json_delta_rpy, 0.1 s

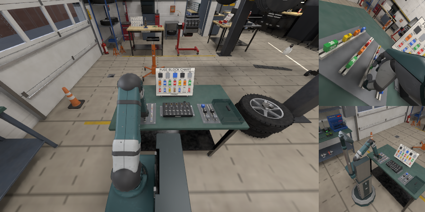R 72 -513 19, 0 0 -100, -1 -100 0, 16, tips 17 26 106, 17 70 107, 7 43 74. Base. Head -90 47. Camera -60 93 817, 0 -69 -73, -100 0 0

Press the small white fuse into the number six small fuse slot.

{"arm": {"position": {"x": 0.5, "y": 3.3, "z": 6.6}, "index": {"index_x": 0.4, "index_y": -1.4, "index_z": 0.7}}}
